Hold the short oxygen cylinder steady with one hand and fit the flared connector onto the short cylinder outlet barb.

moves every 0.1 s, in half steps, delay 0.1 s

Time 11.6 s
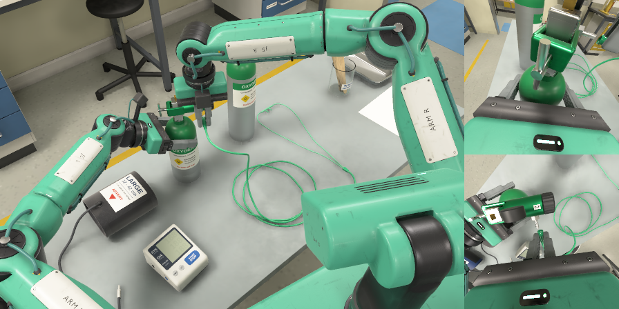C549 R476677428500600500598500518009e567608410 L463701445579544544549500413081e403660329

hold
hold
hold
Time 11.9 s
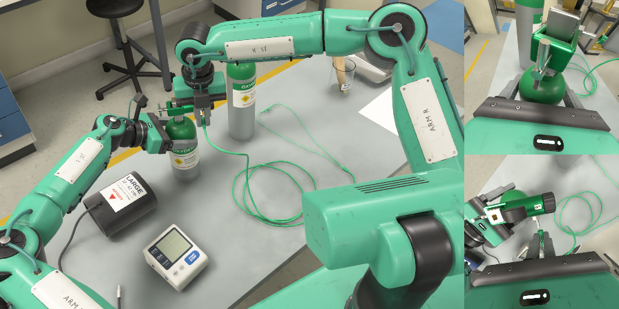C549 R476676427500600500598500518009e567608409 L463701445578544544549500413081e403660329

hold
R504498499
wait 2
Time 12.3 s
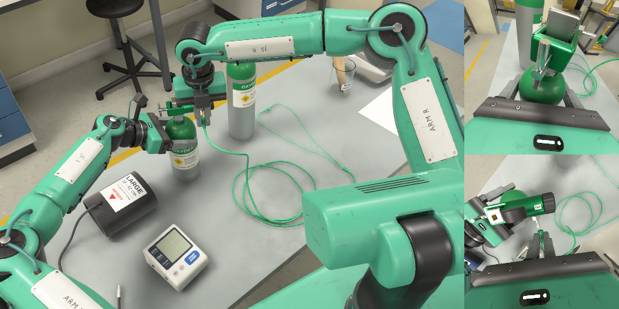C549 R476676428500600500598500518009e567608410 L463701445578544544549500413081e403660329

hold
R500496500
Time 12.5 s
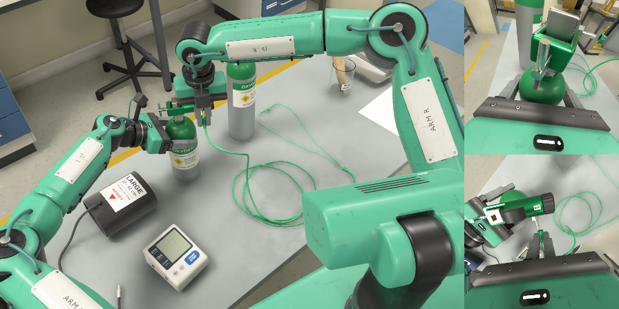C549 R476676428500600500598500518009e567608410 L463701445578544544549500413081e403660329

R499494502
R499496504
